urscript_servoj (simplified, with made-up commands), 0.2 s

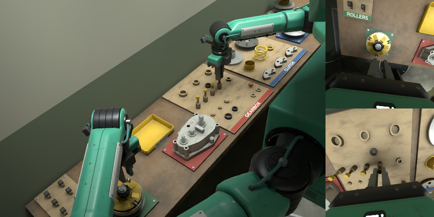R joints 73 55 -78 108 -99 91 -128, 554 -286 68, -1 1 -100, 0 -100 -1, 12. L joints 94 76 -87 127 -85 95 51, 439 359 175, 0 0 -100, -1 -100 0, 19. Torso joints 612. Base. Camera -32 628 880, 54 -51 -67, -75 -66 -10
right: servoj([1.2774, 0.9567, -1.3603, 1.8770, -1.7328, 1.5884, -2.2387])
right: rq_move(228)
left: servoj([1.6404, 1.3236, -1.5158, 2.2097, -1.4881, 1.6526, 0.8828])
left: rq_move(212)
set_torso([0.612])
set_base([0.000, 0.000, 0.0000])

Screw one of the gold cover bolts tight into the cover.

right: servoj([1.3182, 0.9569, -1.3366, 1.8896, -1.6925, 1.6384, -2.2367])
right: rq_move(254)
left: servoj([1.6406, 1.3235, -1.5159, 2.2107, -1.4885, 1.6526, 0.8840])
set_base([0.000, 0.000, -0.0002])
